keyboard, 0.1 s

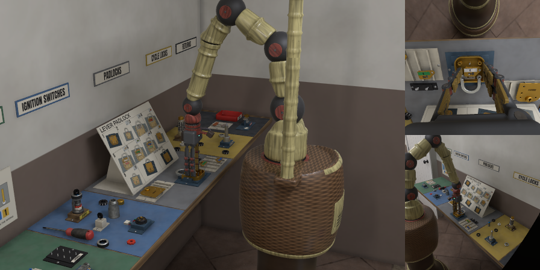R -41 842 1939, 1 100 0, -37 0 -93, 55. Base. Camera 892, 0 34 94, 100 0 0

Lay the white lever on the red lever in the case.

> d3 r4 w9
